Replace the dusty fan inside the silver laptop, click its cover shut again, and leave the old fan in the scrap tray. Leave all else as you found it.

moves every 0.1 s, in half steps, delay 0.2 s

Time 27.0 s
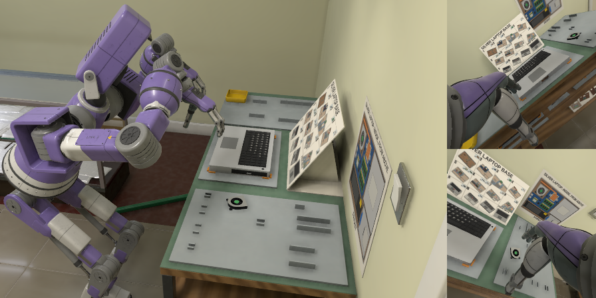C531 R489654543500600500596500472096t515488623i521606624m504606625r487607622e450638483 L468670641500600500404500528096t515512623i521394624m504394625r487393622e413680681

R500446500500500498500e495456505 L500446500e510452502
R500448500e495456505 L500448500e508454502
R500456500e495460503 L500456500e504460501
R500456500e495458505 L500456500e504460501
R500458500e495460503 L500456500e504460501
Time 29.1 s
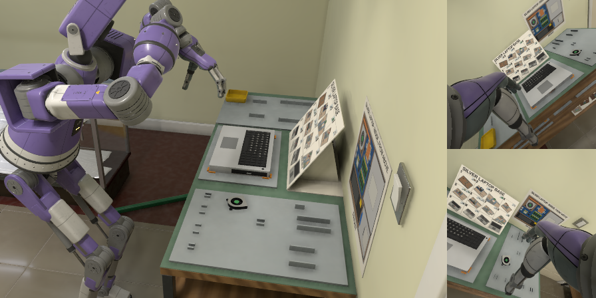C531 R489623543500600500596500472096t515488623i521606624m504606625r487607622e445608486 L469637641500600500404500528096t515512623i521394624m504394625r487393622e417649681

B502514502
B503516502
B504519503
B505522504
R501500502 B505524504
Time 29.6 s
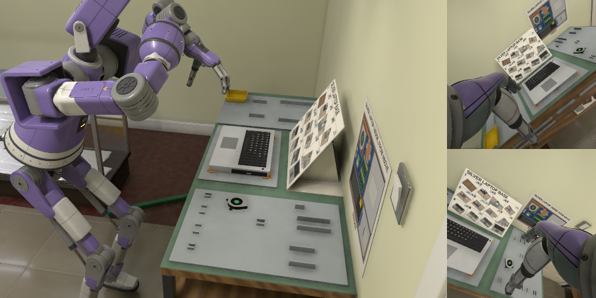C531 R492622550500600500596500473096t515488623i521606624m504606625r487607622e448608492 L471637648500600500404500527096t515512623i521394624m504394625r487393622e419649687

L501500502 B505527504
B506529504
B506531505
B507533505
B507535506
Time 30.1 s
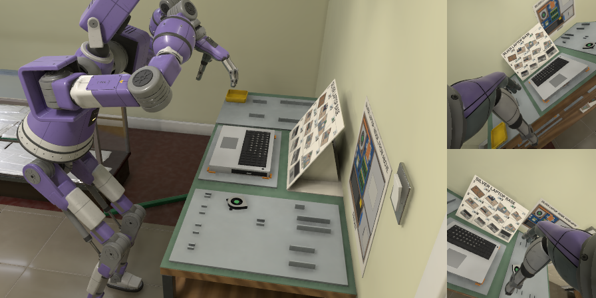C531 R500622567500600500597500474096t515488623i521606624m504606625r487607622e458608508 L477637664500600500403500525096t515512623i521394624m504394625r487393622e425649703

B507537506
B507537506
B508539506
B508539506
B508539506
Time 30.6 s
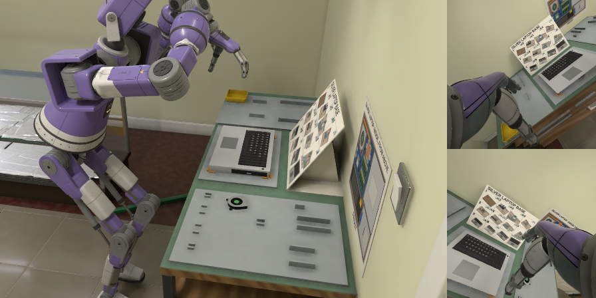C531 R509622587500600500597500476096t515488623i521606624m504606625r487607622e468608528 L484637684500600500403500523096t515512623i521394624m504394625r487393622e431649722

B508540506
B508540506
B508539506
B508539506
B507539506
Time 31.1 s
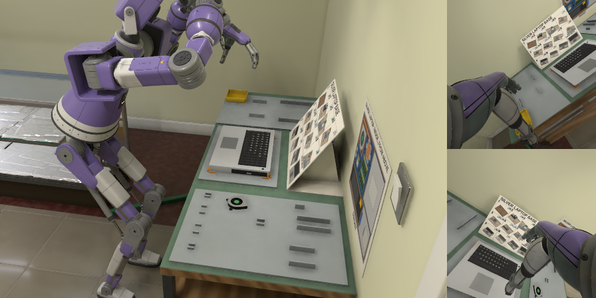C531 R519622610500600500598500479096t515488623i521606624m504606625r487607622e479608550 L492637706500600500402500521096t515512623i521394624m504394625r487393622e438649742

B507538506
B507537506
B507536506
B507534505
B507532505
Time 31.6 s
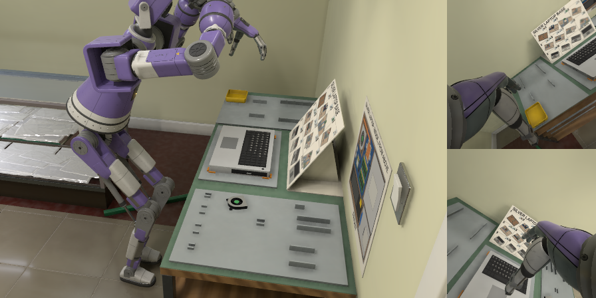C531 R527622632500600500598500481096t515488623i521606624m504606625r487607622e489608570 L498637728500600500402500519096t515512623i521394624m504394625r487393622e443649762

B506530505
B505528505
B505525504
B505523503
B504520503
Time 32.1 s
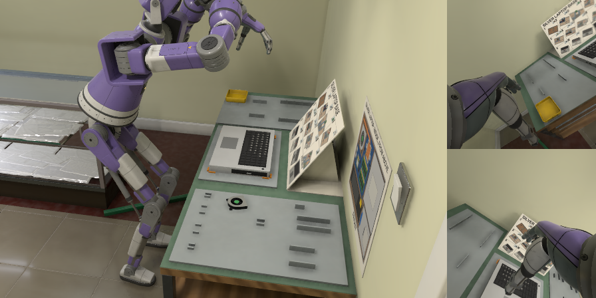C531 R533622649500600500598500483096t515488623i521606624m504606625r487607622e496608587 L502637744500600500401500517096t515512623i521394624m504394625r487393622e447649778

B503518503
B503515503
B503512502
B502508501
B501505500
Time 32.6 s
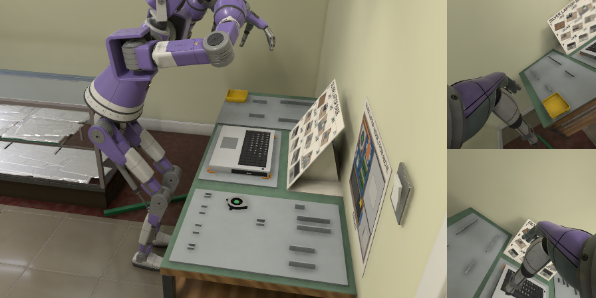C531 R537622659500600500599500484096t515488623i521606624m504606625r487607622e500608596 L505637753500600500401500516096t515512623i521394624m504394625r487393622e449649787

hold
hold
hold
hold
hold
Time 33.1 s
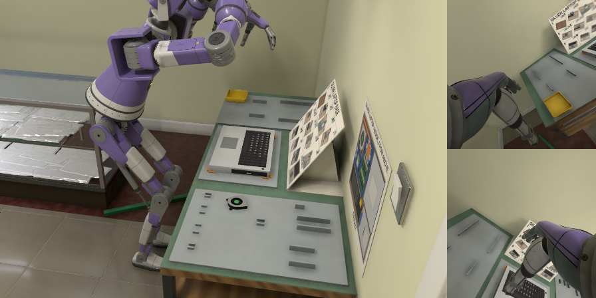C531 R537622660500600500599500484096t515488623i521606624m504606625r487607622e501608597 L505637754500600500401500516096t515512623i521394624m504394625r487393622e450649788

hold
Lr500501500
Li501500500m501500500r500518501
Li502500500r501548490
Li502500500m502500500r502562461
Lr502543450
Lr502517457
Lr501502480
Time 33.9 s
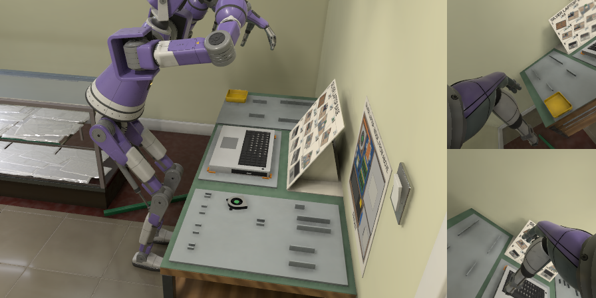C531 R537622660500600500599500484096t515488623i521606624m504606625r487607622e501608597 L505637754500600500401500516096t515512623i523395624m505394625r488443609e450649788

hold
Lr500500498
Rr500499500
Ri501500500m501500500r500482501
Ri502500500r501452490
Ri502500500m502500500r502438461
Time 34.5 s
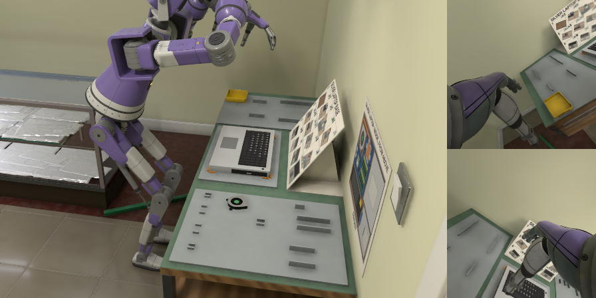C531 R537622660500600500599500484096t515488623i521606624m504606625r487605622e501608597 L505637754500600500401500516096t515512623i523394624m506394625r490460566e450649788

Rr502457449
Rr502483462
Rr501498481
Rr500500492
R500502498t500502501i500495501m500498500 L502500499498500501500t500498501i500505501m500502500
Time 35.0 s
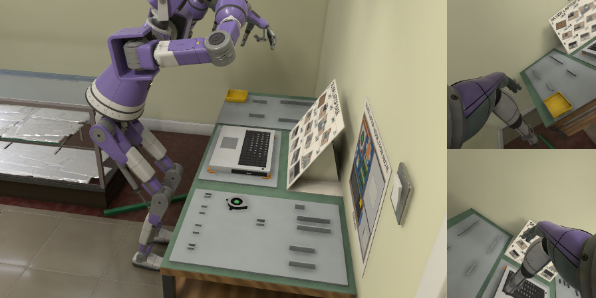C531 R537622660500600500599500484096t515488623i523606624m506606625r490541574e501608597 L505637754500600500401500516096t515512623i523394624m506394625r490460566e450649788

R506512483t500507501i500492501m500492500r500500498e491494475 L514508483474500504500t500493501i500508501m500508500e492508498
R511524462t500510501i501493501m500490500e479486450 L528518461451500507500t500490501i501507501m500505500e487522493
R514534442i501496500m500495500e469484431 L538528441440500509500t500493501i501504500m500505500
R515542429t500502500i500499500e459484421 L544532428440500509500t500498500i500501500m500501500
R512552423t500501500i500499500m500498500e454494417 L543540420445500508500t500493501i500504500m500505500r500500499
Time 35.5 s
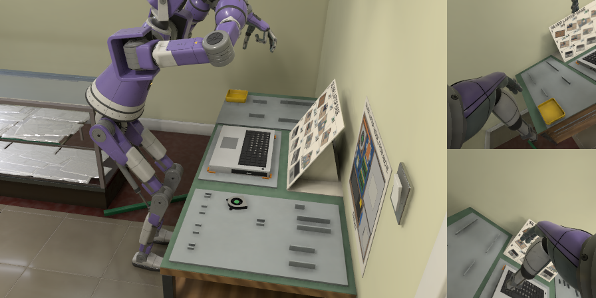C531 R539626654500600500599500483087t515496624i524598626m506598625r490540566e497606588 L509640748496597477401500516088t515504624i524402626m506400625r490460566e448652786

R506554423502502500500m500498500e459514429 L539542415453500507500t500499500i500501500m500503500r500500501
R501556426501510504500 L535544414462498505500t500495500i500503500m500503500r500500499
R499558426502518509500 L531544411473498502500t500503499i500499500r500500501
R495562427503530513500 L526548407484500500500
R490560430505540515500 L522546407492500500500
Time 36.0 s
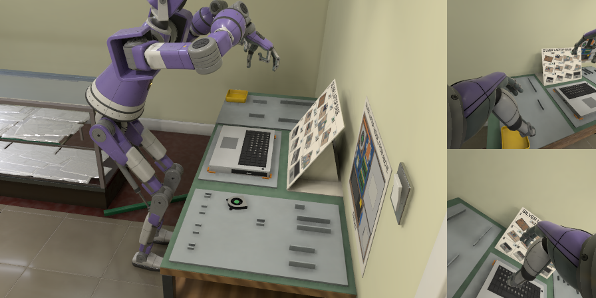C531 R541640634498600500598502479083t515498624i524596626m506596625r490540566e487610570 L520650725490578438401500516079t515499625i524406625m506404625r490460566e448660783

R486562429506546518500 L518548406501496502500
R485560433508548516500 L513548409511494507500e560454514
R486548445507540514500e479518477 L508538424513490513500e573442513
R489534458506528510500 L507528444512486517500e573440505
R491528467506524508500 L506524458514484520500e573474488
